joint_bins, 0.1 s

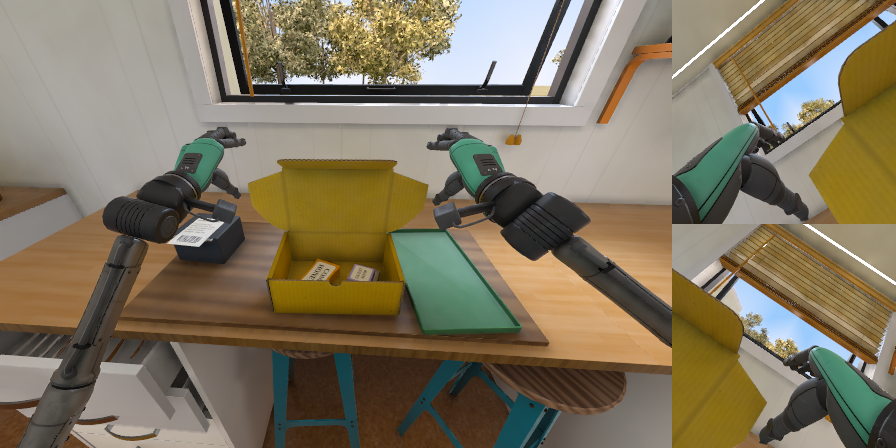R joints 46 53 -28 123 2 -45 58, 619 -196 239, 85 12 -51, 51 6 86, 95, tips 15 -8 124, 21 101 126, 4 102 125, -13 103 122, -28 101 104. L joints 37 23 -7 113 15 -38 14, 660 204 235, 87 -15 -47, -46 7 -88, 96, tips 15 8 124, 21 -102 125, 4 -103 125, -13 -103 122, -27 -99 105. Torso joints 225. Base. Head 0 22. Camera 159 -1 399, 86 0 -51, 0 -100 0

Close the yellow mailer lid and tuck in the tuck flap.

130 125 128 118 126 137 127 252 128 128 128 128 128 128 128 128 128 128 128 128 128 128 128 128 128 128 129 127 128 128 255 128 128 128 128 128 128 128 128 128 128 128 128 128 128 128 128 128 128 128 128 128
